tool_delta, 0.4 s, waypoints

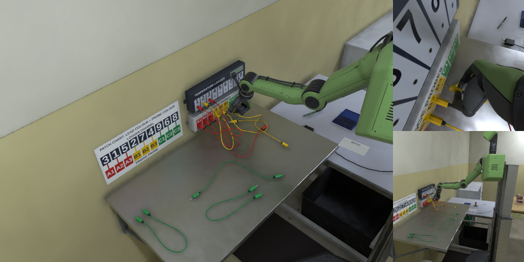R 87 958 1240, -65 76 -7, 60 57 57, 2, tips 18 35 106, 18 57 108, 7 46 62, -10 44 56. Base. Camera 1030, -5 65 76, 100 8 0

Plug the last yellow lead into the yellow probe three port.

R504501502501496492498t501511495i502488493m500500500r500500499
